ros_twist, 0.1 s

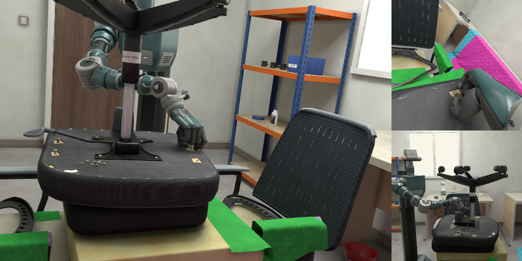R 373 407 814, 2 8 -100, 17 98 9, 9, tips 18 30 106, 18 65 108, 7 43 74, -10 40 66, -21 38 59. Camera 1526 888 1144, -91 -37 -21, -40 91 11

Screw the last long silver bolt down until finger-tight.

twist: {linear: {x: 0.001, y: 0.000, z: 0.030}, angular: {x: 0.00, y: 0.00, z: 0.00}}
gripper: {position: 0.010}
thumb: {thumb_x: 0.000, thumb_y: 0.000, thumb_z: 0.000}
index: {index_x: 0.000, index_y: 0.000, index_z: 0.000}
middle: {middle_x: 0.000, middle_y: 0.000, middle_z: 0.000}
ring: {ring_x: 0.000, ring_y: 0.000, ring_z: 0.000}
little: {little_x: 0.000, little_y: 0.000, little_z: 0.000}
